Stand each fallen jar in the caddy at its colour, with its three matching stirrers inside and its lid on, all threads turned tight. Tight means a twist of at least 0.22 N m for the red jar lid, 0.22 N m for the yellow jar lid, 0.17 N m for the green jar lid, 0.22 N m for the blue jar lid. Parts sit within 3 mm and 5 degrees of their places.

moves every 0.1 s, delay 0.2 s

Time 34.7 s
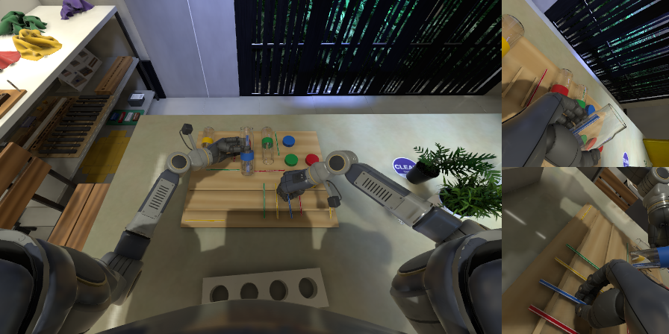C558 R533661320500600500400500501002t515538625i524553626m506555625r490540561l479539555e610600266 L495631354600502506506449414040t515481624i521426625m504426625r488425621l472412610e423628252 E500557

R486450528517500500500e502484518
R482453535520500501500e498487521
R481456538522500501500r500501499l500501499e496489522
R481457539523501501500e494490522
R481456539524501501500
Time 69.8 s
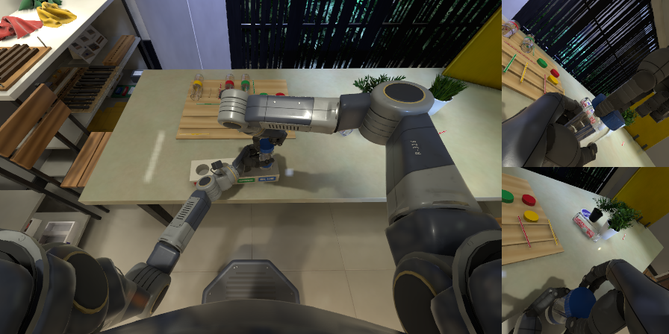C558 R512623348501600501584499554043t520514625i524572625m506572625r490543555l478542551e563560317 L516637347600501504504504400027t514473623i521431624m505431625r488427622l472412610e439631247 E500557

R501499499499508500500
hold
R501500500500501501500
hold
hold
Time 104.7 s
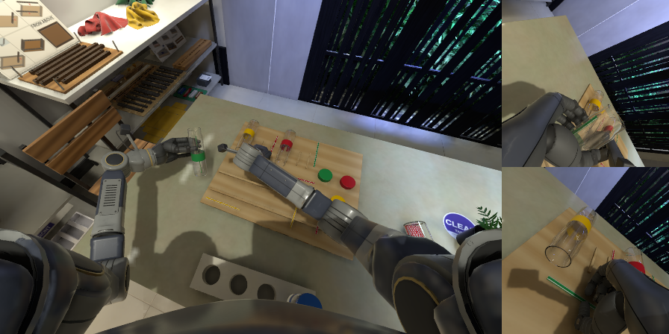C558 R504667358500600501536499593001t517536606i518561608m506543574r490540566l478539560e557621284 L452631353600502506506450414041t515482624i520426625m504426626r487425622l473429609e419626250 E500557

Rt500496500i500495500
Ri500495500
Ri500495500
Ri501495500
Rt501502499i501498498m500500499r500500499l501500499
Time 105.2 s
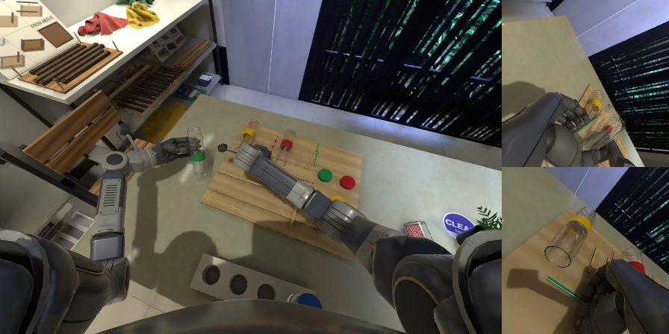C558 R504667358500600501536499593002t517533606i519556608m506543574r490540566l478539560e557621284 L452631353600502506506450414041t515482624i521426625m504426626r487425622l472429609e419626250 E500557

Rt501505498i501497497m500500497r500500497l501500497
Ri500497498
Rm500500497r500500497l501500497
R500501499m500500497r500500497l501500497
Rt500503499m500500497r500500497
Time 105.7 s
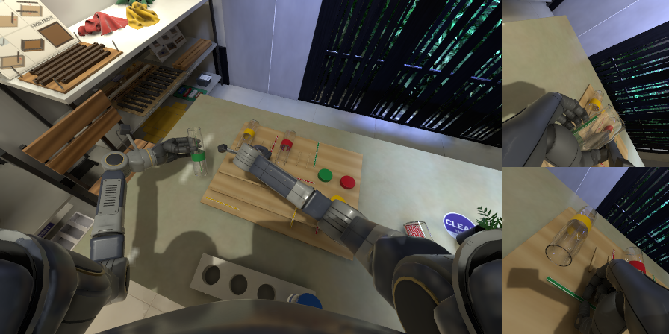C558 R504667358500600501536500593000t518535605i519553606m506543572r490540564l479539557e557621284 L452631353600502506506450414041t515482624i521426625m504426626r487425622l472429609e419626250 E500557

Rm500500497r500500497l500500498
Ri500497499m500500497r500500497l500501498
hold
R501500499m500500497r500501498
Rm500501498l500501499
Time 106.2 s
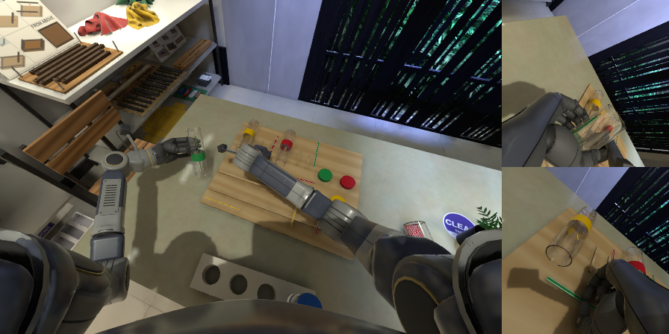C558 R503667358500600501536499593000t518535605i519553607m506544567r490540559l479540553e557621284 L452631353600502506506450414041t515482624i521426625m504426626r487425622l472429609e419626250 E500557

R501501499
hold
Rt500504499r499501499
Li499520495l501502500
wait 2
R501494499t500505498i501495498m500500499r500501499l500501499
R501489499t500506497
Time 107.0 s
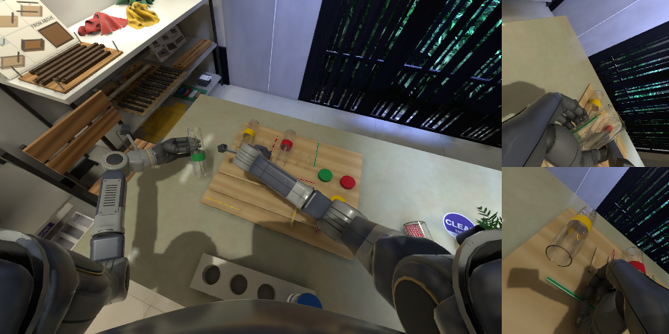C558 R503667358500600501536500593000t518536606i519553607m506545565r490541558l479541552e557621284 L452631353600502506506450414041t515482624i521426625m504426626r487425622l473429609e419626250 E500557

R501486500i501494497m500500498
R500486499t501507497r500501499
R501486499i501494496
R501487499l500500499
R501491499
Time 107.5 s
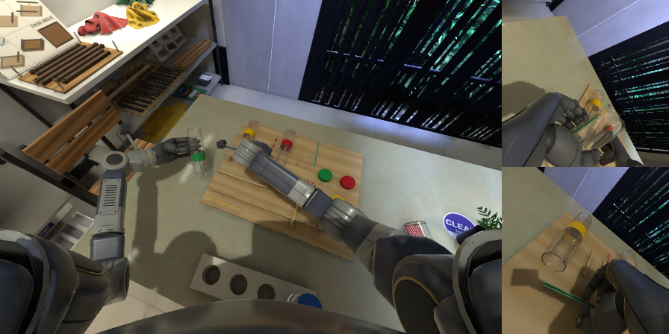C558 R503661357500600500536500593000t517536606i519553608m506545563r490543556l478542551e557620285 L452631353600502506506450414041t515482624i521426625m504426626r487425622l473429609e419626250 E500557

hold
hold
hold
R498476500501497499500i500497500m500501500
R495454501503493497500
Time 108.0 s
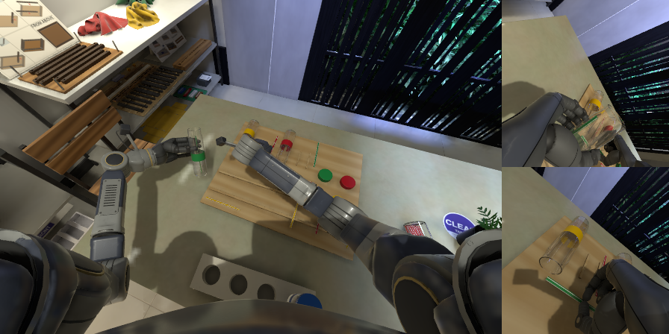C558 R504658357500600500536500593000t518536607i520549604m506544563r490543556l478542551e557620285 L452631353600502506506450414041t515482624i521426625m504426626r487425622l473429609e419626250 E500557

R488454504505486492500e499485520
R482464506507479488500t501507495i500499502e500484520
R479471506509475487500e501486516
R480475506509474487500
R481476506509474487500 Lm501512496l499502500
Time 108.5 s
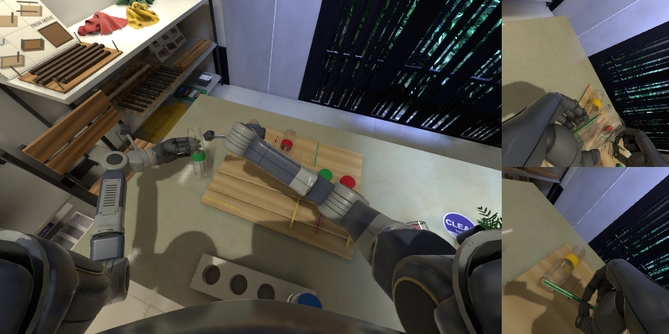C558 R496637360514598514505485599000t517535608i520549605m506545563r490543556l478542551e557613294 L452631353600502506506450414041t515482624i521426625m504426626r487425622l473429609e419626250 E500557

R481476506509474487500
R481477506509475487500t501509494i500499501
R481477506509475487500
R481477506509474487500
R482476506509474487500t501507497i501496498e509481513
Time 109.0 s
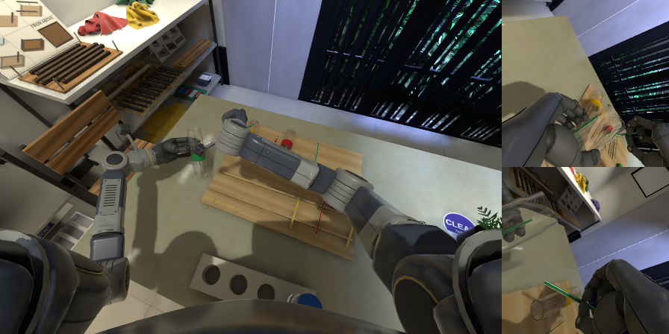C558 R487625365525589537458475587000t517535608i520550606m506545563r490543556l478542551e558607299 L452631353600502506506450414041t515482624i521426625m504426625r487425622l472429609e419626250 E500557

R482477506509474487500i501495498e509479514
R486481504507479490500e507483511
R494491502
R499497500501498500500t501506497
hold
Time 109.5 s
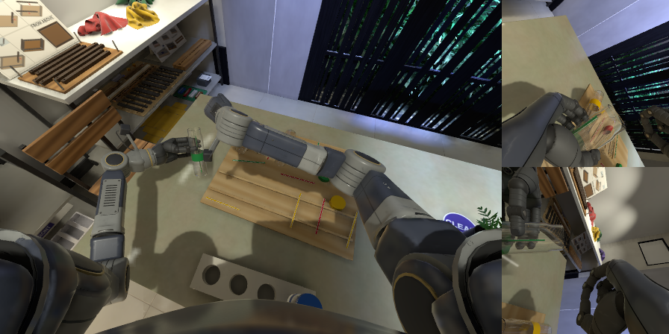C558 R477614369522576561421478557000t518539606i521549607m506545563r490543556l478542551e561597306 L452631353600502506506450414041t515482624i521426625m504426625r487425622l472429609e419626250 E500557

Rt500504498i499498498m500500499r500501499
R506504497497505503500t500502499i499500499m500500501r499500500l500500501 L500499499
R512511495493513507500t500497499i499506500m500499505r500499502l501499503 L498499499
R516516494491518511500t500492500i499513501m500498510r500498506l501498507 L497499499
R518519493489521513500t500491501i499513502m500500508r501498509l501498505 L496499499
R519519493488522513500i498509501m500500506r500498507 L497499499
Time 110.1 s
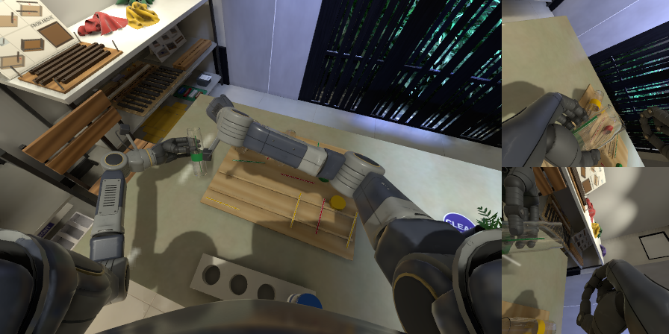C558 R480617368523582552430476568000t517538605i520553607m506545565r490542557l478541552e560601304 L451631353600502506506450414041t515482624i521426625m504426625r487425622l472429609e419626250 E500557

R520520493489522512500m500500504r500499505l500500502 L497499499
R520520493489522512500t501500500i499500500e499511491 L497499499
R520520493489522513500l500500502 L497499499
R521520493488522513500t500501500 L498500499
R521521493488521512500 L498499499
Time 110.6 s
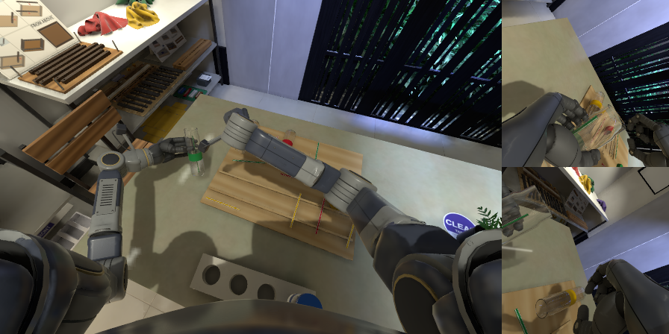C558 R490629363517596524470482594008t518530607i518564608m507544574r490540566l478540558e560609297 L449631353600502506506450414041t515482624i521426625m504426625r487425622l472429609e418626250 E500557

R519526494490519511500l501500501 L499499499
R516533494492516509500 L499499499
R510535496495510506500 L499499499
R505533498498505502500e502507490
R502521499
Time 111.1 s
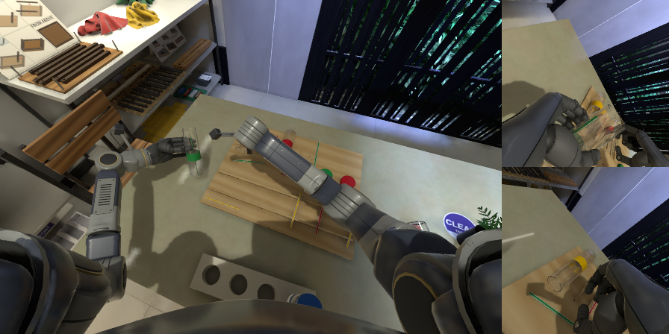C558 R499643360502600502505498600007t517531607i518563608m507544575r490540566l479540559e560615291 L447631353600502506506450414041t515482624i521426625m504426625r487425622l472429609e417625250 E500557

R501508499500500500500
Ll501502499
hold
hold
hold
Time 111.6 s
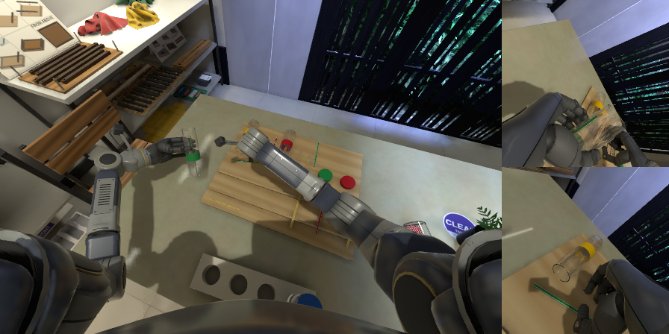C558 R500653359500600500509500600007t517531607i518563608m507544575r490540566l479540559e561618288 L447631353600502506506450414041t515482624i521426625m504426625r487425622l473429609e417625250 E500557

R501516499
R501532499
R501533499
R501524500
R501513499
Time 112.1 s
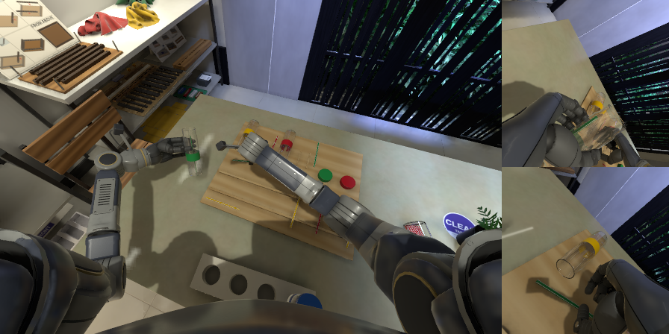C558 R500662359500600500509500600007t517531607i518563608m507544575r490540566l479540559e560620285 L447631353600502506506450414041t515482624i521426625m504426625r487425622l473429609e417625250 E500557

hold
hold
hold
hold
R500501499
R500502499
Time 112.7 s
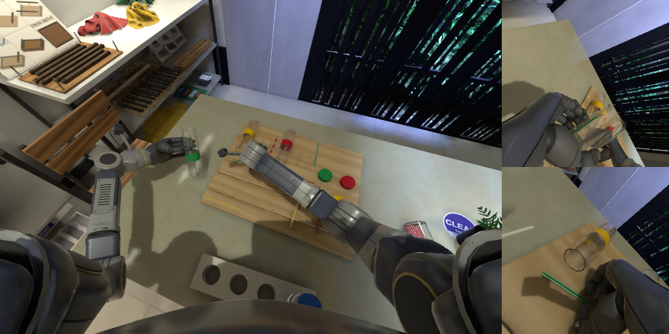C558 R500667359500600500509500600007t517531607i518563608m507544575r490540566l479540559e560620284 L447631353600502506506450414041t515482624i521426625m504426625r487425622l473429609e417625250 E500557

R501502499 Ll499502500
R501503499
R501502499500499500500
hold
hold
Rt500504500i500496501
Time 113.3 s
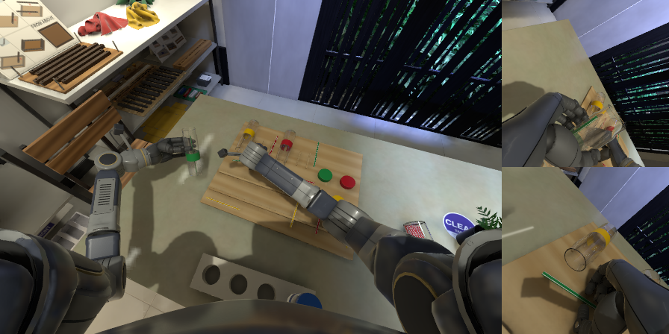C558 R500667360500600500508500600007t517531607i518563608m507544575r490540566l479540559e560621284 L447631353600502506506450414041t515482624i521426625m504426625r487425622l473429609e417625251 E500557

hold
Rt500504500i500495500
R501503497t500503500i501495500
Ri501495500
R500503497i501495500
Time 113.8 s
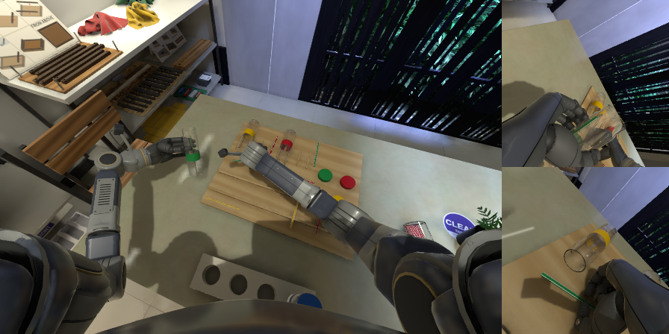C558 R500667360500600501508499600002t517535607i518560608m507544575r490540566l479540559e560621283 L447631353600502506506450414041t515482624i521426625m504426625r487425622l473429609e417625250 E500557

Rt500502500i500495500
Rt500502500i500495500
Rt500503500i500495500
R501504497i501495500
Rt500499499i500499499
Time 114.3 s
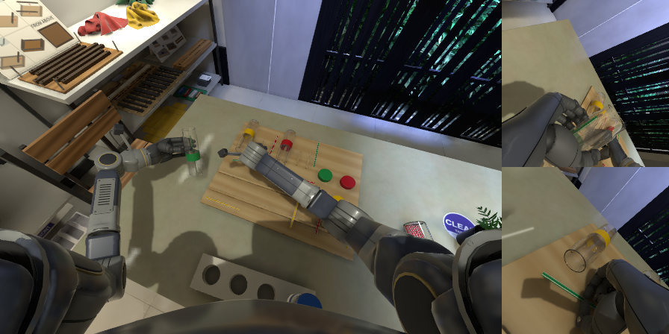C558 R500667360500600501508499600000t517538607i519556608m507544575r490540566l479540559e560620284 L447631353600502506506450414041t515482624i521426625m504426625r487425622l473429609e417625250 E500557

R501504496499500500500t500502498i500497498m500500499r500500499l500500499
Rt501503497i501496497m500500497r500500497l500500497
hold
Ri501496499m500500497r500500497
Rm500500497r500500497l501501498
R500502497t500503499m500500497l501501498
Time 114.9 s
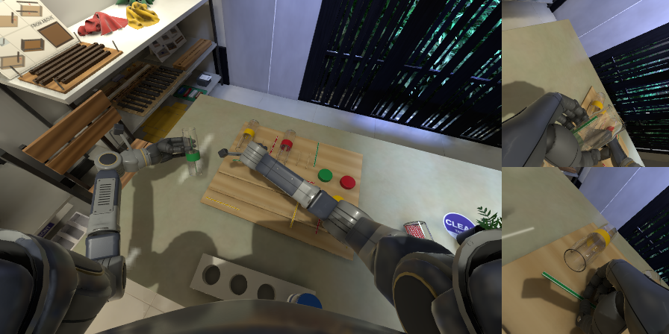C558 R500667360499600501508499600000t518538606i519555607m507544572r490540563l479540557e560621283 L447631353600502506506450414041t515482624i521426625m504426625r487425622l473429609e417625250 E500557

R500503497m500500497r500500497l500501498
hold
Rm500500497r500501497l500500498
hold
hold
R500495498500500500500t500505498i500495498m500501498r500501499l500501499
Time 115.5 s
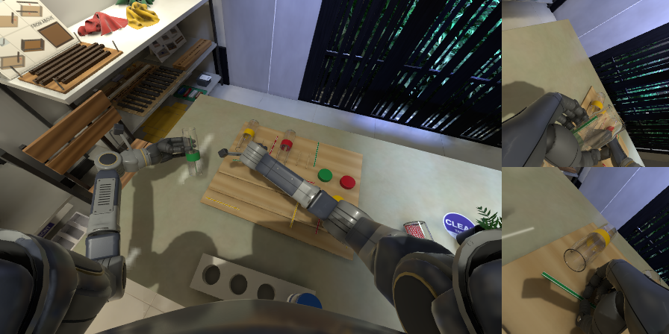C558 R500667360499600501508499600000t518538606i519555607m507544566r490541559l479541553e560621284 L447631353600502506506450414041t515482624i521426625m504426625r487425622l473429609e417625251 E500557

R500491497t500506497m500501498r500501498l500501499
R501487499i501494497m500501498l500501498
R501486499m500500498r499501498
R501486499499500500500t501507497
R501487499m500500499r500501499
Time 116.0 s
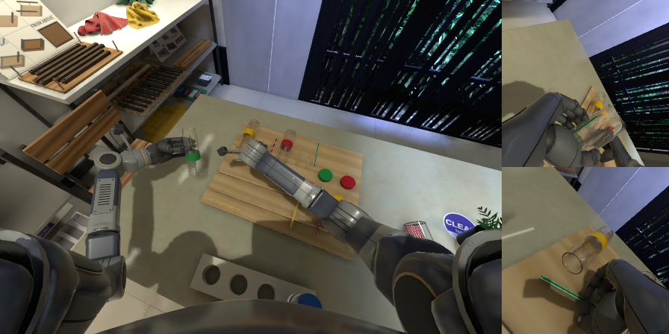C558 R500662359500600501508499600000t517538606i519554608m507545564r490542557l478542551e560620284 L447631353600502506506450414041t515482624i521426625m504426625r487425622l473429609e417625250 E500557

R501491499500500500500
hold
hold
hold
R498477500501498499500
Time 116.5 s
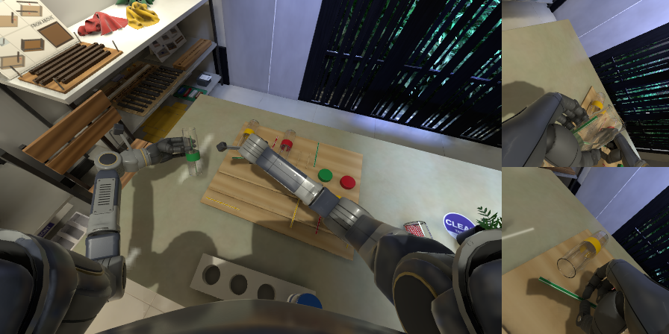C558 R500659359500600500508500600000t517538607i519555608m507545563r490543556l478542551e560620285 L447631353600502506506450414041t515482624i521426625m504426625r487425622l473429609e417625250 E500557

R494455501503494497500
R487452504507487493500e499484521
R480460505511481489500e499483521
R477466506512477487500
R477470506513476488500
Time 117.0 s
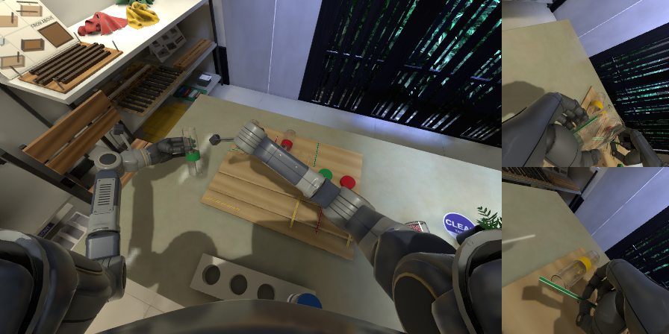C558 R496642361507599509494492599000t517538607i519555608m507545563r490543556l478542551e560616290 L447631353600502506506450414041t515482624i521426625m504426625r487425622l473429609e417625250 E500557

R478471506513477488500
R478471506513477488500
R478472506513477488500
R479473506513477488500e503481515
R479472506513476488500
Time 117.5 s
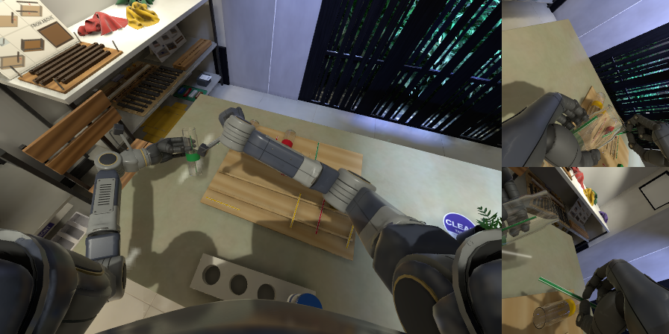C558 R482624367520589542444475579000t517538607i519555608m507545563r490543556l478542551e559606300 L447631353600502506506450414041t515482624i521426625m504426625r487425622l473429609e417625250 E500557

R480472507512476488500
R480473507512477488500
R480473507513477488500
R480472506513476488500
R479473506513477488500e503469515
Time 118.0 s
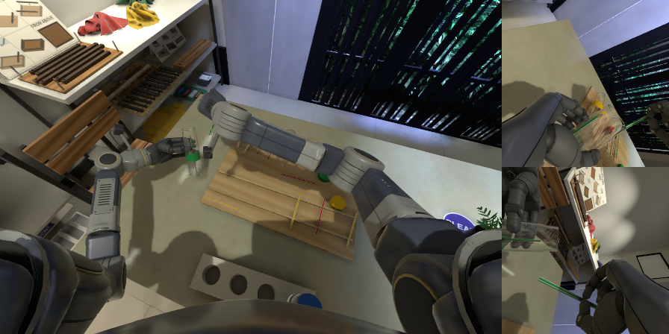C558 R471610371515573567413477544000t517538607i519555608m507545563r490543556l478542551e560596307 L447632353600502506506450414041t515482624i521426625m504426625r487425622l473429609e417625250 E500557

R472479505511480489500
R464486501509483492500
R462496497505490495500
R467504495502496498500
R481504495
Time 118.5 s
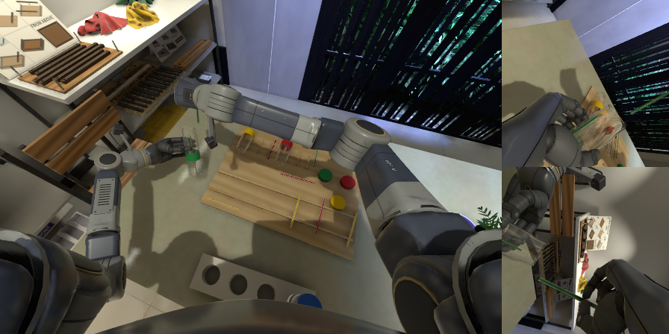C558 R454598374499555583401491506000t517538607i519555608m507545563r490543556l478542551e557581314 L447631353600502506506450414041t515482624i521426625m504426625r487425622l473429609e417625250 E500557

R495501497
hold
hold
hold
hold
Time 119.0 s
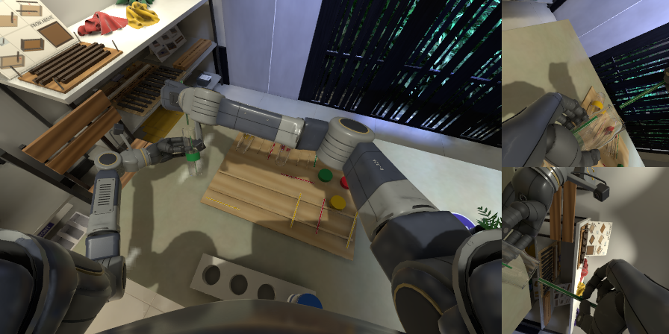C558 R447600373499555584400492504000t517538607i519555608m507545563r490543556l478542551e549581314 L447631353600502506506450414041t515482624i521426625m504426625r487425622l473429609e417625250 E500557

R503497496498500500500
R505496493497499499500
R505496494
hold
hold
hold
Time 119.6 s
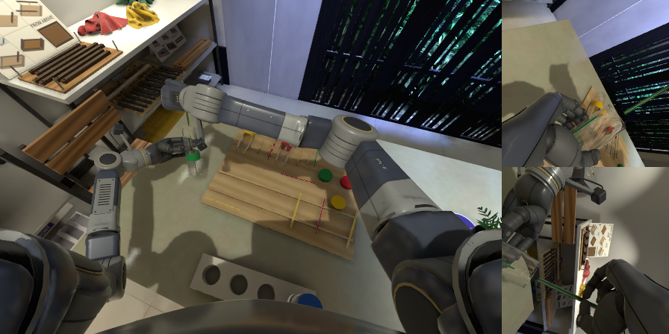C558 R448599371498557582400493503000t517538607i519555608m507545563r490543556l478542551e551580315 L447631353600502506506450414041t515482624i521426625m504426625r487425622l473429609e417625250 E500557

hold
hold
R501499498
hold
Rt502506496
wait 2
R501516490t501503498i501497498
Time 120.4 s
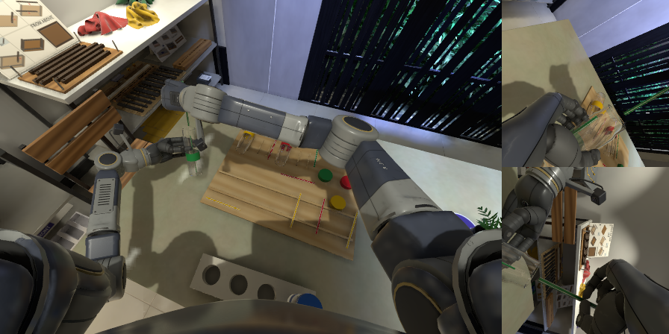C558 R448599371498557582400493503000t518538607i519555608m507545563r490543556l478542551e550580315 L447631353600502506506450414041t515482624i521426625m504426625r487425622l473429609e418625250 E500557

R500531483t499500500i500500501e502519493
R500532482t499499500i499502500
R500525485t499497500i499503500
R501515491t500495500i499506499m500500501r500500501l500500501
Rt500494500i499507500m500499505r500500503l500498504
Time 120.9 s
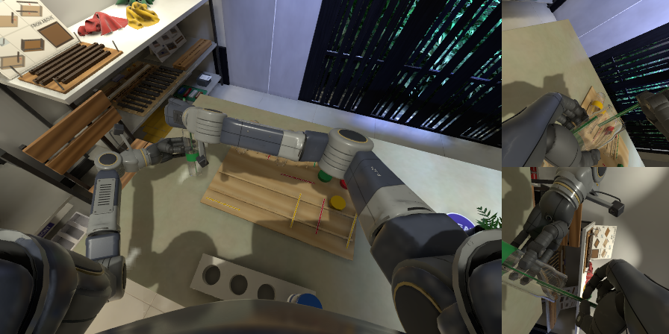C558 R448612364498557582400493503000t517537607i519556608m507545563r490543556l478542551e551589311 L447632353600502506506450414041t515482624i521426625m504426625r487425622l473429609e418625250 E500557

R501492503m500499506r500499504l500499503
R505484508m500500506r500498507l501498505
R525484508499500500500m500500506r500499504l500500503 Lt502461486m499512496r501506499l501502500
R547490507497501500500m500500505r499500504l500500503e542494500 L503499498
R561498505494502501500r500500502l500500502e552496495 L512499498
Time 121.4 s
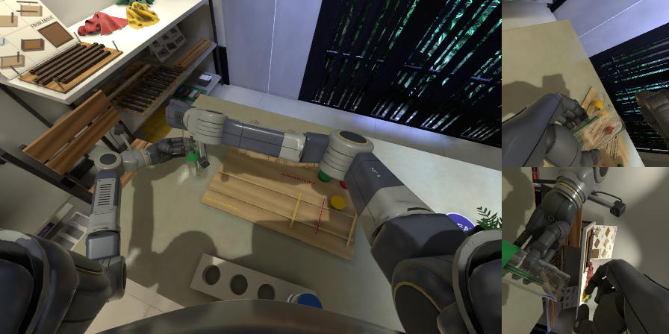C558 R449610366498557582400493503007t517531606i518563608m507544569r490541562l478540555e552588312 L447632353600502506506450414041t515482624i521426625m504426625r487425622l473429609e418625250 E500557

R565506504490502501500r500500502 L522499499
R566513503486503502500m499500501r500500502 L529499499
R565517503483504502500r500500502l501500501 L532499499
R564518503482504502500r500499501e545491481 L534499499
R564518503483504502500m500500501e540490480 L535499499
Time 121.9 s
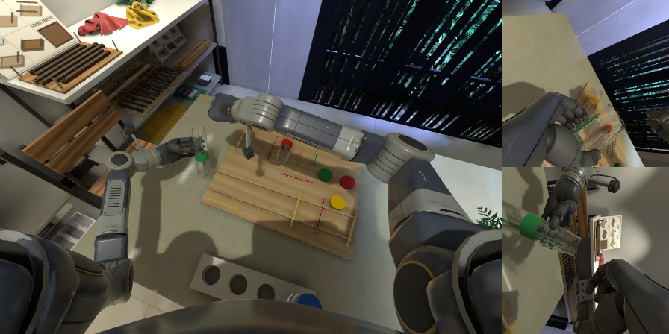C558 R486613369501573569401492510007t517531606i518563608m506544574r490541565l478540558e583586306 L458631353600502506506450414041t515482624i521426625m503426625r488426622l473430609e422628249 E500557

R565519503483504501500l500499501 L535499499
R565519503483503501500 L535499498
R564519503483503502500 L534500498500501500500
R563519503483504502500 L533499499
R563519503483504502500e511502487 L530499499t501461486l499501500e502500503
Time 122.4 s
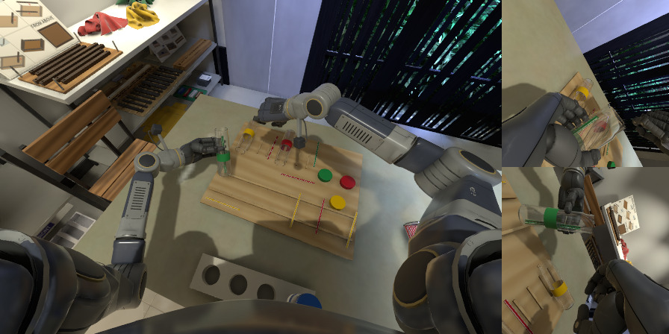C558 R518624371502589545402493518007t517531606i518563608m506544574r490540566l479539559e599583296 L476631353600502505506450414041t515482624i521426625m503426625r488426622l473430609e427629248 E500557

R563519503483504502500e507499493 L527500499e501500503
R563518503483504501500e502498499 L523499499e501500503
R561520503483504501500e497497505 L521499498e501500504
R554526503486503501500e492499509 L517499499
R543532502489502501500e487502513 L514500499
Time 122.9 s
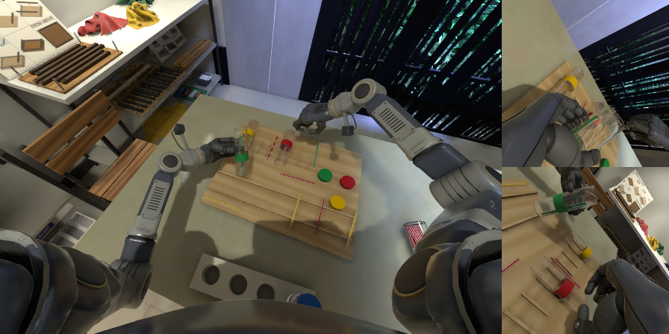C558 R556636373501599511404498528007t517531606i518563608m506544574r490540566l479539560e605585290 L492631353600502505505450413041t515482624i521426625m503426625r488426622l472430609e429630250 E500557

R526535501493502500500e486506511 L508500499
R510532499497501499500
R502519499
R500505499
hold
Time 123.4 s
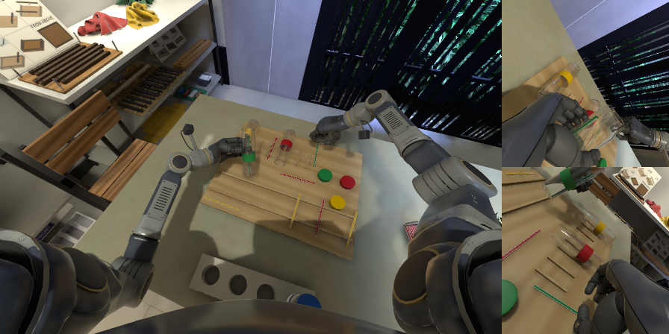C558 R569652373500600499405500530007t517531606i518563608m506544574r490540566l479539560e599588293 L496631353600502505505450413041t515482624i521426625m503426625r488426622l472430609e429630251 E500557

hold
hold
hold
R498499499 L498499499
R498499500
hold
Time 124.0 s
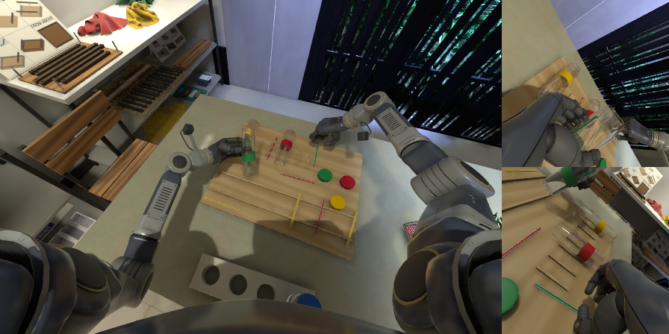C558 R569653373500600500405500530007t517531606i518563608m506544574r490540566l479539560e599588293 L496631353600502505505450413041t515482624i521426625m503426625r488426622l472430609e429630251 E500557

R499499499
hold
hold
R500517500
R500533501 Lt500461486m502512496r500505499l501502500
R499533501
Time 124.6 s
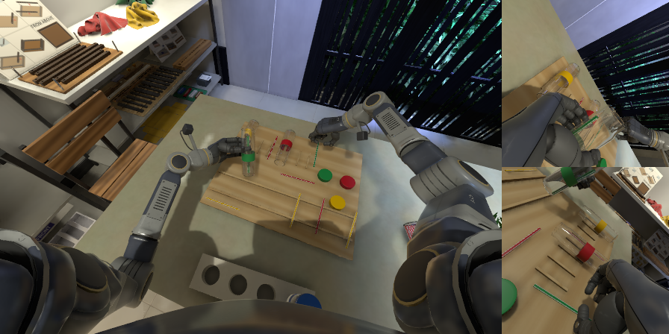C558 R569655374500600500405500530007t517531606i518563608m506544574r490540566l479539560e598589295 L496631353600502505505450413041t515482624i521426625m503426625r488426622l472430609e429630251 E500557

R499524500
R499512499
hold
hold
hold
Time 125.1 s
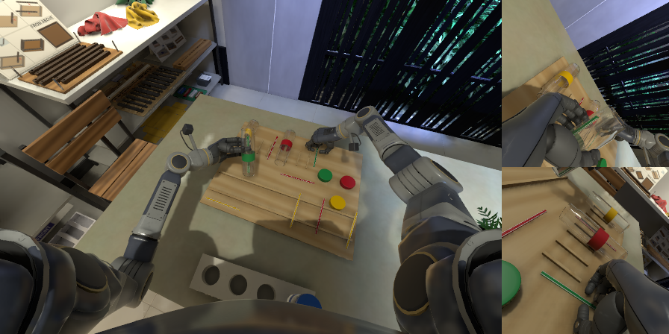C558 R568667374500600500405500530007t517531606i518563608m506544574r490540566l479539560e592593297 L496631353600502505505450413041t515482624i521426625m504426625r488425622l473429609e430630251 E500557

R499500499
hold
Lm500512497l499501500
R500500498500500501500
R500501498i500501500
R499501499500500500500
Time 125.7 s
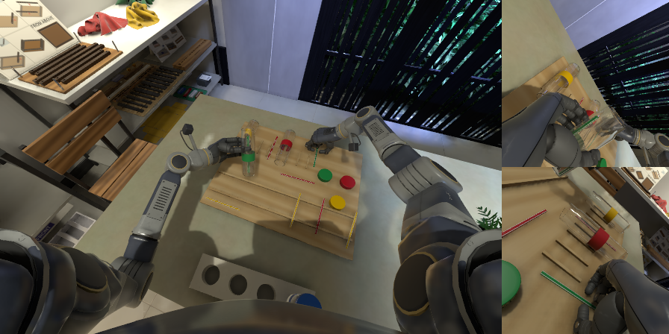C558 R568667374500600500405500530007t517531606i518563608m506544574r490540566l479539560e591593297 L496631353600502505505450413041t515482624i521426625m504426625r488425622l473429609e429630251 E500557

hold
hold
R500500498t500505500i500496500
hold
Ri500495500
Ri500495500
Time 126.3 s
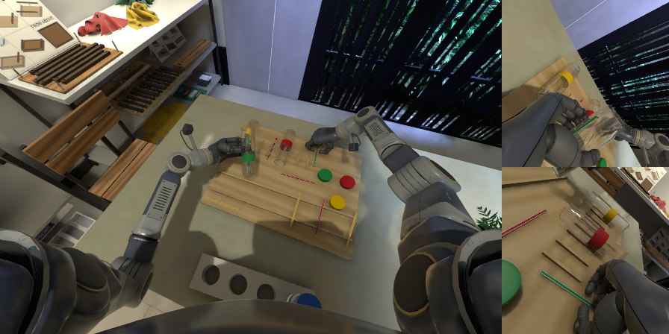C558 R568667374499600500405500530005t517533606i518562608m506544574r490540566l479539560e591593297 L496631353600502505505450413041t515482624i521426625m504426626r487425622l472429609e429630251 E500557

Rt500501500
Rt500498500i501495500
Rt500496500i501495500
hold
Ri500495500
